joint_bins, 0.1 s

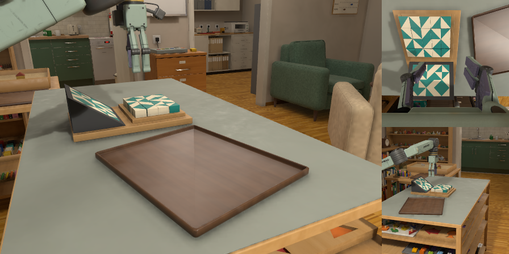R joints 21 113 -79 91 -67 99 75, 670 250 171, 0 1 -100, 0 -100 -1, 85. Torso joints 578. Base. Camera 472 -538 272, 38 86 -33, 91 -41 -2

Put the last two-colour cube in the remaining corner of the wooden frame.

128 130 129 126 129 130 127 255 128 128 128 128
